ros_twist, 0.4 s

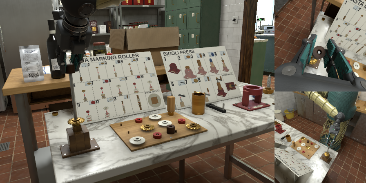R 653 454 282, 64 30 -71, 43 -90 1, 28. Camera -57 331 373, 96 -11 -27, -13 -99 -4

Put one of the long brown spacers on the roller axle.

twist: {linear: {x: 0.002, y: 0.000, z: -0.189}, angular: {x: 0.00, y: 0.00, z: 0.00}}
gripper: {position: 0.019}
